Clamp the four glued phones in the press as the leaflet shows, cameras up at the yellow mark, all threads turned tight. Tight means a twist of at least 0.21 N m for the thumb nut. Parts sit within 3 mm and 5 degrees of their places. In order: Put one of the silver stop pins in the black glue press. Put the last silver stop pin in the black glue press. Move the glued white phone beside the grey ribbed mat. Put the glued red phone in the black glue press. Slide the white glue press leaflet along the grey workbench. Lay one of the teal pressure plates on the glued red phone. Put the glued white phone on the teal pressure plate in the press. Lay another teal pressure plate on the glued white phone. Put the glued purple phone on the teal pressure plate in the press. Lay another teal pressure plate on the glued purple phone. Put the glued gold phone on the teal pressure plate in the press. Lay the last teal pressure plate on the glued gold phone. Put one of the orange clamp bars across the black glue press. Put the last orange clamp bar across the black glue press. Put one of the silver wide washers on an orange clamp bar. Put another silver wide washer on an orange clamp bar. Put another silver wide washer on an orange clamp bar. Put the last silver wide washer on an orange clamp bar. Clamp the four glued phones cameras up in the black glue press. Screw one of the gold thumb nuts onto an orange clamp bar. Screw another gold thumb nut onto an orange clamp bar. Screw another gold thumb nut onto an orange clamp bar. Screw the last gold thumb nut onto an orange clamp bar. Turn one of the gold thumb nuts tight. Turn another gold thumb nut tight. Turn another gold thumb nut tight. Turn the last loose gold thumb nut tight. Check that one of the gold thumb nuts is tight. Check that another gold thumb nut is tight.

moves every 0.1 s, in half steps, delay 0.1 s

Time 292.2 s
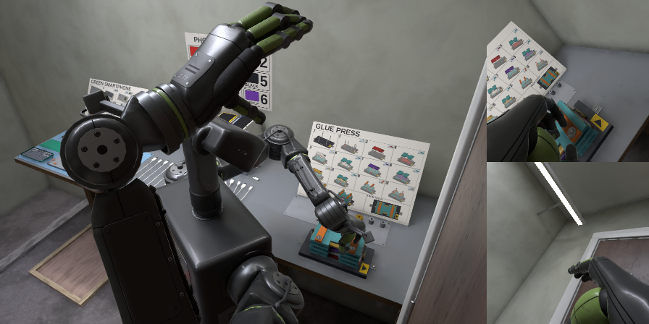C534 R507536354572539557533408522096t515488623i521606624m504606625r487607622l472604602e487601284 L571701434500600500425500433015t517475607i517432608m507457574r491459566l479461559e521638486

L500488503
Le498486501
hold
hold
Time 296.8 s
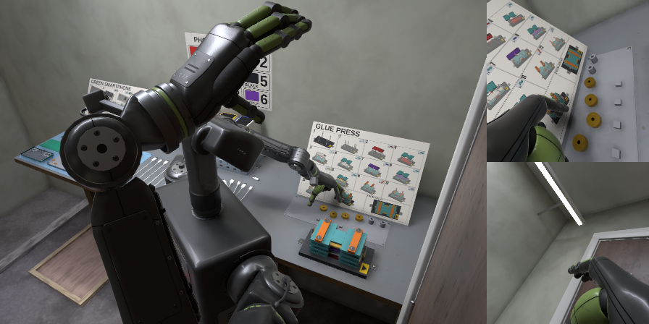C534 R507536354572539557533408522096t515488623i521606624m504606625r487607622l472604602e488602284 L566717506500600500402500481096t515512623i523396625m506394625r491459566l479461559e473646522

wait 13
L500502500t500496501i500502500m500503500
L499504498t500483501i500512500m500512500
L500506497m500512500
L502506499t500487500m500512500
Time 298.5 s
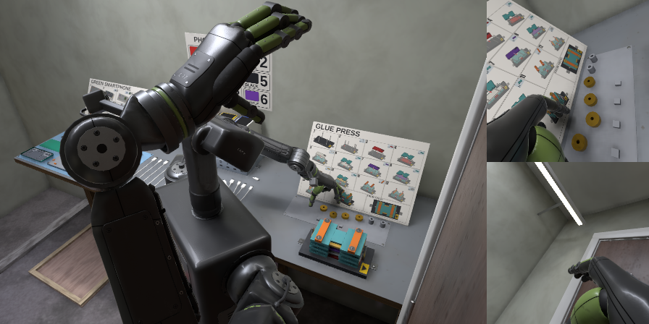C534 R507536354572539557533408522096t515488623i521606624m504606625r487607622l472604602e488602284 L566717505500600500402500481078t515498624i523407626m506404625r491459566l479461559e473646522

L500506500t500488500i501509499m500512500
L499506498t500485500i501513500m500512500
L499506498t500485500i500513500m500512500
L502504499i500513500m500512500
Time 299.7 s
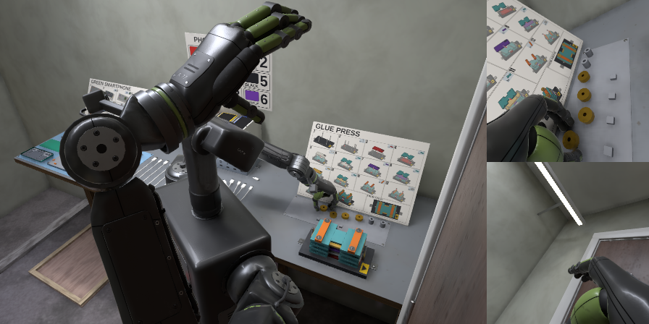C534 R507536354572539557533408522096t515488623i521606624m504606625r487607622l472604602e488602284 L566724505500600500402500481034t515477624i524428625m506428625r490460565l479461559e474650521

Lt500501500i500501500m501500500r500500501l500500501
Lm500499500
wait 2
Lt500496500i500504500m500504500
hold
Lt500495500i500504500m500504500
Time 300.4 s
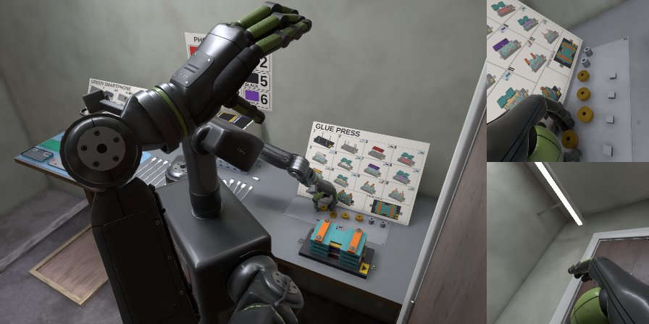C534 R507536354572539557533408522096t515488623i521606624m504606625r487607622l472604602e488602284 L566724505500600500402500481029t515475624i524432625m506431625r490460566l479461560e474650522

Lt500496500i500504500m500504500
Lt499496500i500504500m500504500
Lt499496500i500504500m500504500
Lt500501500i500504500m500499500
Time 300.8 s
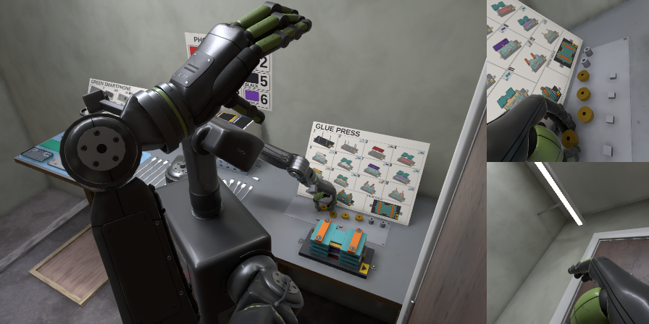C534 R507536354572539557533408522096t515488623i521606624m504606625r487607622l472604602e488602284 L566724505500600500402500481022t515472625i524436625m506434625r490460566l479461560e474650522

Li500504500m500499500
Lt500497499i500500499m500502499
Lt500491498i500501499m500505499r500500499l500500499
Lr500500497l501500497
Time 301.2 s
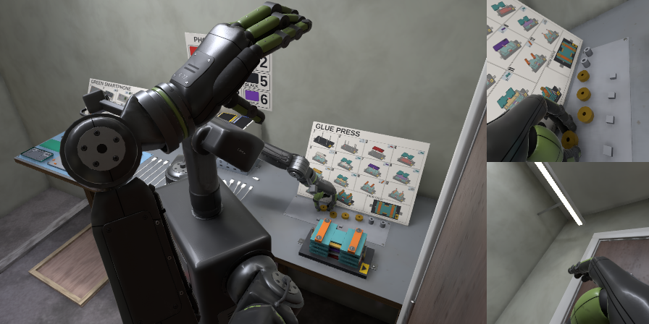C534 R507536354572539557533408522096t515488623i521606624m504606625r487607622l472604602e488602284 L566724505500600500402500481021t515472624i524437625m506434625r490460566l479461560e474650522

Lt500494499m500503499
Li499502500m500504499r500500497
Lt500494499r500500497l500500498
Lt500493498i499503499m500505498l500500498
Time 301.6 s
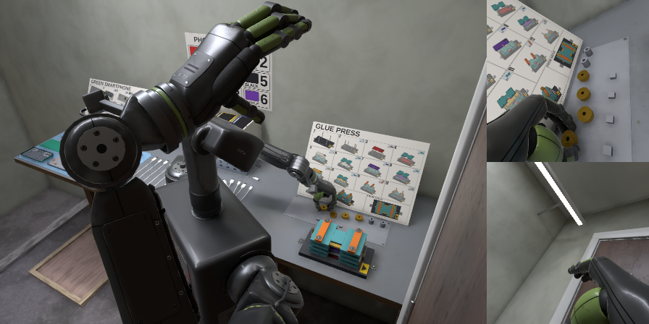C534 R507536354572539557533408522096t515488623i521606624m504606625r487607622l472604602e488602284 L566724505500600500402500481020t515471624i523438625m506434625r490460562l479461556e474650522

Lt501492498r500500497l500500498
Li500503499m500506498r500500497l501499498
L500486500t501491498l501499498
L500464500r500499498l500499498
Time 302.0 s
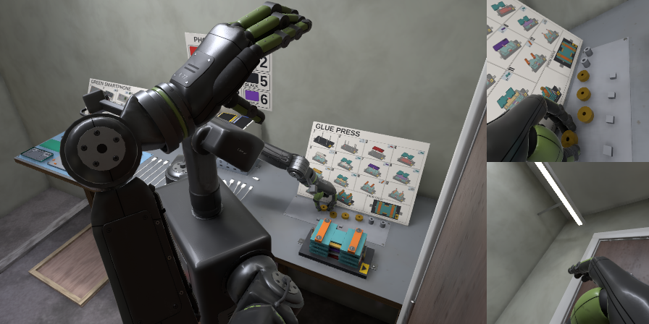C534 R507536354572539557533408522096t515488623i521606624m504606625r487607622l472604602e488602284 L566723505500600500402500481019t515471624i524438625m507435625r491460559l479460554e474649522

L502436499t500491498r499499498l500499498
L500412497i499503499
L494406477500496500500t500491498r499499499l500499499e491456502
L484418443500488500500t500490497i499504499r500499499e502460499
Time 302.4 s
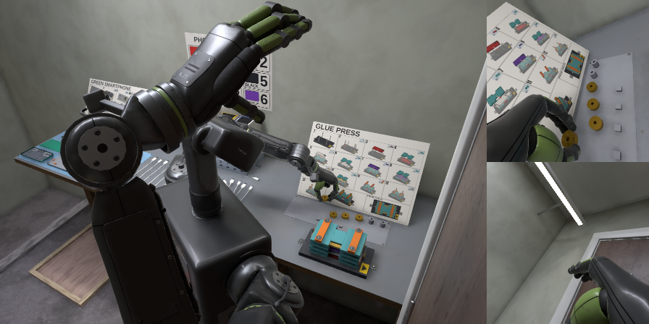C534 R507536354572539557533408522096t515488623i521606624m504606625r487607622l472604602e488601284 L566707503501600500402501480019t515470624i523438625m507434625r490459557l479459552e471642522

L475436411501482502500t501489497m499507497l500499499e516468494
L473452390501478502500r500499499e534476490
L470462379498476501500r500499499e551478483
L469462375498476501500
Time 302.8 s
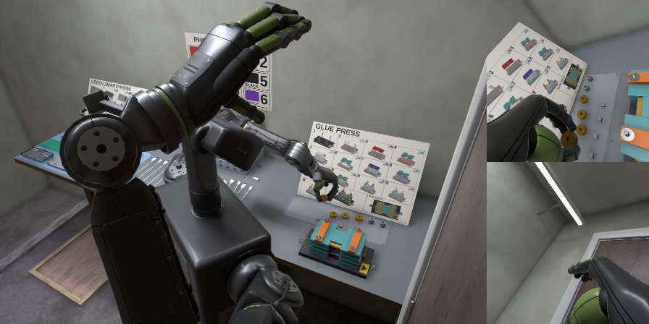C534 R507536354572539557533408522096t515488623i521606624m504606625r487607622l472604602e488601284 L560695481501600500406501465019t515470624i523438625m506435625r490458556l478458551e477636520

L468464378500476500500
L468464378500476500500
L472484388500478503500e597476442
L477518407500482503500e589496441
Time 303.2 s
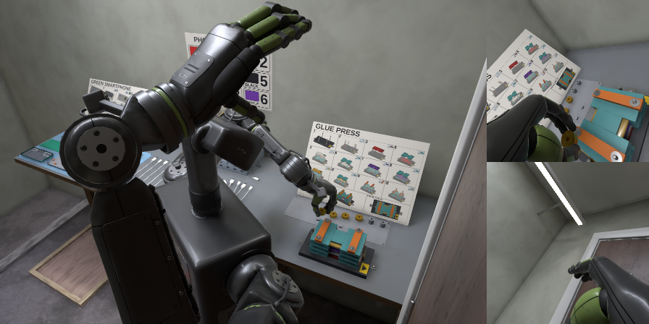C534 R507536354572539557533408522096t515488623i521606624m504606625r487607622l472604602e488601284 L553689456501600500414501449019t515470624i523438625m506435625r490457556l478458551e496631511

L484542440498488501500e562518456
L492548475
L497536497
L500516503
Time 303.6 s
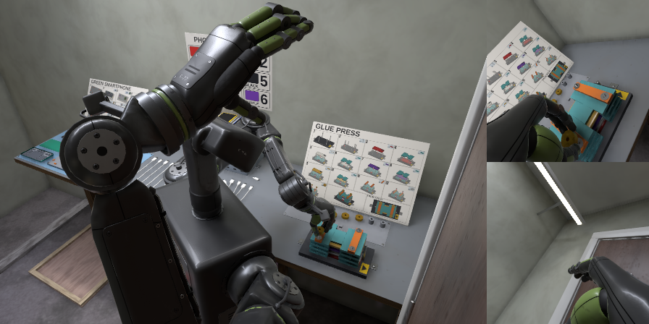C534 R507536354572539558533408522096t515488623i521606624m504606625r487607622l472604602e488601284 L551698448500600500417500445019t515470624i523438625m506435625r490457556l478458551e504635505

hold
hold
hold
L500500500503500500500
